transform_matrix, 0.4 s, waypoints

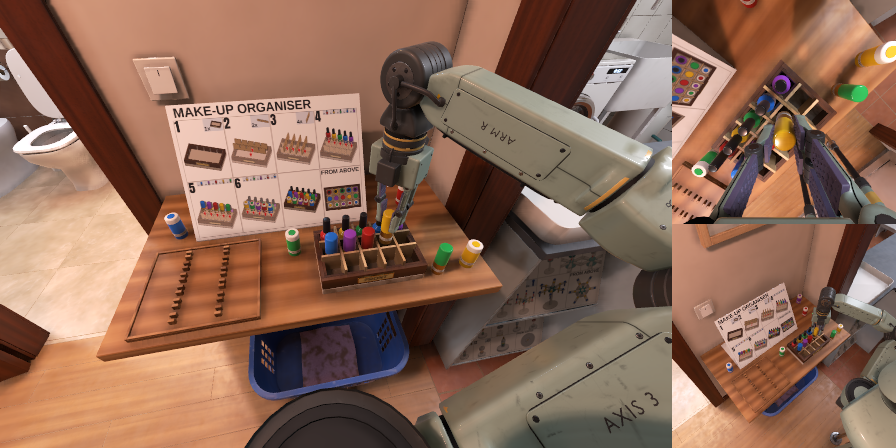R 621 -97 129, 0 0 -100, -61 -79 0, 24. Base. Camera 238 1 477, 72 1 -70, 1 -100 0
matrix: 0.791 -0.612 0.000 0.621 -0.612 -0.791 -0.002 -0.097 0.001 0.001 -1.000 0.129; gripper: 0.024
base: 0.000 0.000 0.000

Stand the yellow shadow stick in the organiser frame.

matrix: 0.790 -0.613 0.001 0.621 -0.613 -0.790 -0.003 -0.098 0.002 0.002 -1.000 0.096; gripper: 0.014
